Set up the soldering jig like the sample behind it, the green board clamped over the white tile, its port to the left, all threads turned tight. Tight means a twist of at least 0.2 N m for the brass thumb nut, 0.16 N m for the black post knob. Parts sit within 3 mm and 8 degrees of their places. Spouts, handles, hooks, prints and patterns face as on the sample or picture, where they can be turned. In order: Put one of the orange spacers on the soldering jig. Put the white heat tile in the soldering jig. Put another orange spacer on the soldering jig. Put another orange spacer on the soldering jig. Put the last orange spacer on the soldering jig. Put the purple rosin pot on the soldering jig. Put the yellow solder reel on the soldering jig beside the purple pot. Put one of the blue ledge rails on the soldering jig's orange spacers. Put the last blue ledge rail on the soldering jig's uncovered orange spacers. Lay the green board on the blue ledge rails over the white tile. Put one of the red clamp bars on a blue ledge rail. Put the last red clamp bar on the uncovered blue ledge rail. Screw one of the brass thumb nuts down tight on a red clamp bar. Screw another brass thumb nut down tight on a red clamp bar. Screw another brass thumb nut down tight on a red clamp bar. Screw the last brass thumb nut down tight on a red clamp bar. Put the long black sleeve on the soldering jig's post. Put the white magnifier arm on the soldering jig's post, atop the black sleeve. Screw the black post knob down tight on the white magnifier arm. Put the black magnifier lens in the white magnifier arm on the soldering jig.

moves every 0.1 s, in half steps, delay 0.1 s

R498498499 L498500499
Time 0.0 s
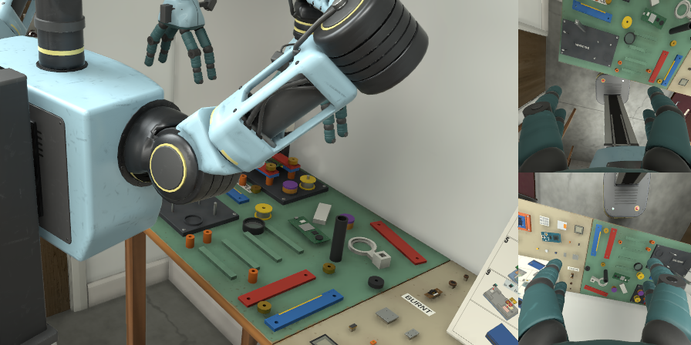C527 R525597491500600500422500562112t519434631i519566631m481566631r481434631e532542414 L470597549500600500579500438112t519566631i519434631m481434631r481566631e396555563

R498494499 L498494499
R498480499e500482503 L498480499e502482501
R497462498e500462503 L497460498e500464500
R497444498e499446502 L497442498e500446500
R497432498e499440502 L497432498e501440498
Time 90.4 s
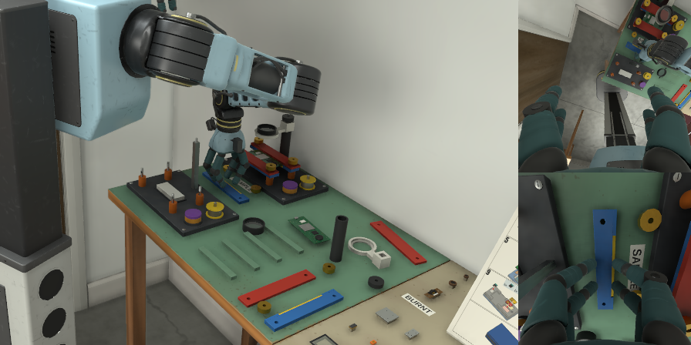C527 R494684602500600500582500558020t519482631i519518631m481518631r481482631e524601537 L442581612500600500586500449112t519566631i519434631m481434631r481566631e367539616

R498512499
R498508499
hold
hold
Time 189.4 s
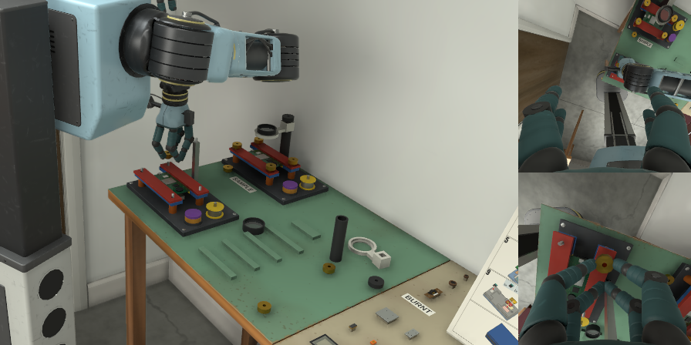C527 R462669601500600500554500584019t519483630i519517631m481505631r481495631e515590551 L442581612500600500586500449112t519566631i519434631m481434631r481566631e367539616

R504514498
R501516498
R501516498
R500516497
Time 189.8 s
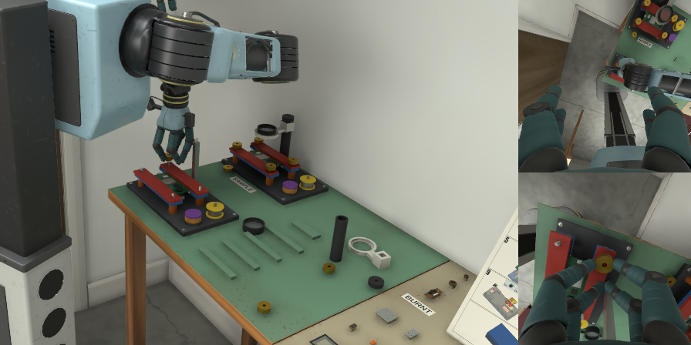C527 R463671601500600500554500584019t519483630i519517631m481505631r481495631e515591551 L442581612500600500586500449112t519566631i519434631m481434631r481566631e367539616

R501512498
hold
hold
hold
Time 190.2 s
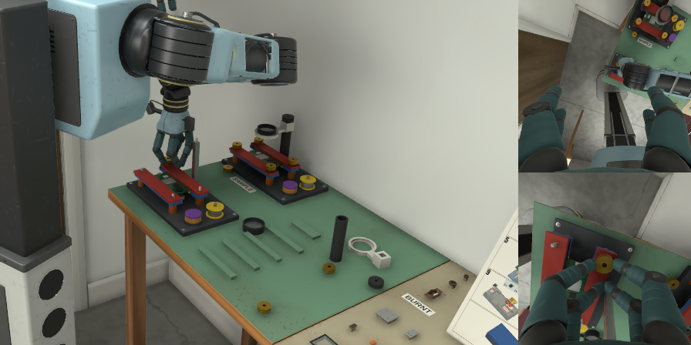C527 R463673601500600500554500584019t519482630i519517630m481505631r481495631e514592551 L442581612500600500586500449112t519566631i519434631m481434631r481566631e367539616

hold
R497500495500528500500t500518493i500471485m500471481r500529481
R495500491500558500500t500519492i500470484m500471480r500529480
R489500489500594500500
R484500488500620500500
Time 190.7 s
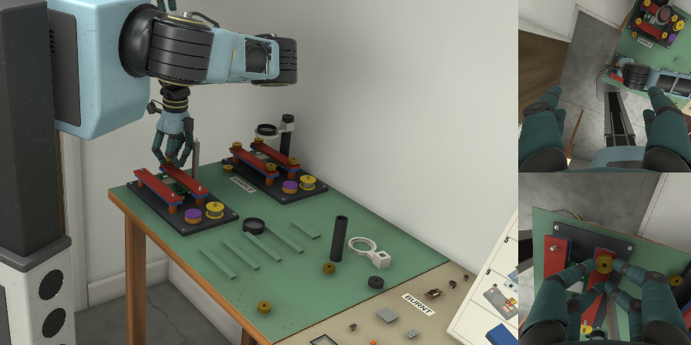C527 R462673600500600500563500577019t519483630i519517630m481505631r481495631e515592551 L442581612500600500586500449112t519566631i519434631m481434631r481566631e367539616

R480502490500638500500
R477502490500646500500
R477500494500648500500
R477500500500648500500
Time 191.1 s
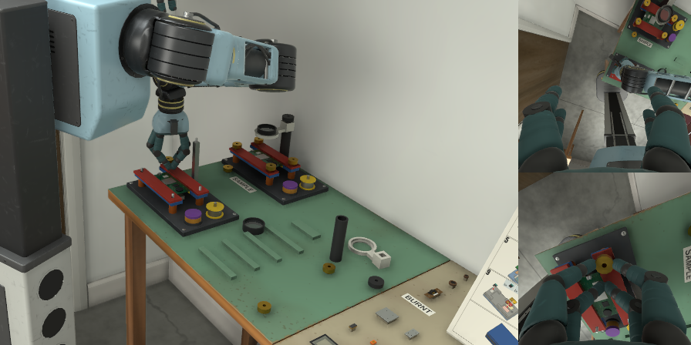C527 R460673599500600500598500519019t518483630i519517630m481505631r481495631e514595550 L442581612500600500586500449112t519566631i519434631m481434631r481566631e367539616

R478500505500648500500
R478502508500648500500
R482502514500648500500
R485502516500650500500
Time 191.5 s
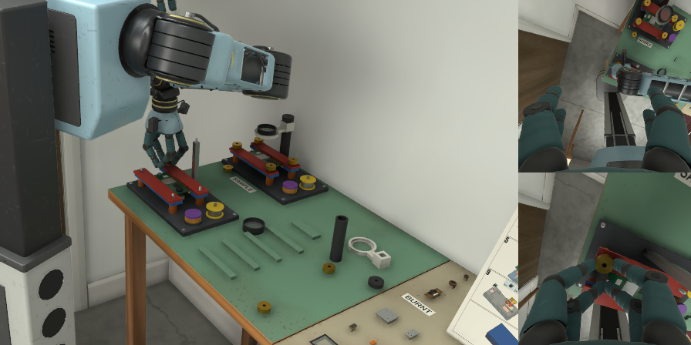C527 R456673600500600500582500442019t518483630i519517630m481505631r481495631e511599550 L442581612500600500586500449112t519566631i519434631m481434631r481566631e367539616

R490500520500650500500
R494500521502648501500
R498502522502648501500
R501502521502648501500
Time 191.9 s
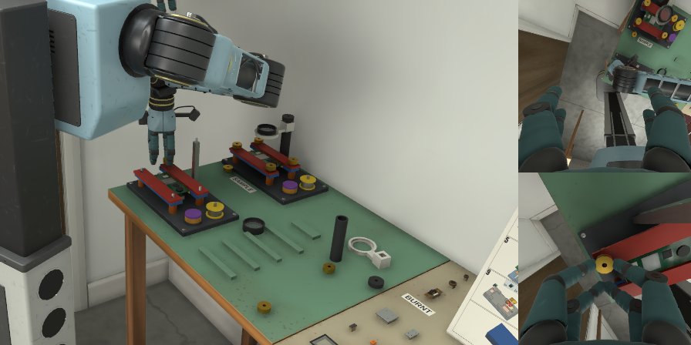C527 R454673603500600500514500401019t518483630i519517630m481505631r481495631e508603550 L442581612500600500586500449112t519566631i519434631m481434631r481566631e367539616

R507502521500648500500
R511502519500648500500
R516500515500648500500
R519500512500650500500
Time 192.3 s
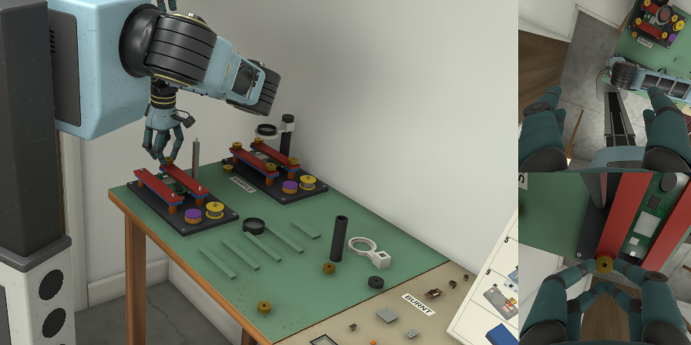C527 R455673606500600500438500421018t519483630i519517630m481505631r481495631e505607550 L442581612500600500586500449112t519566631i519434631m481434631r481566631e367539616

R521502506502650501500
R522502505502646501500
R520502500500630500500
R517502498500608500500
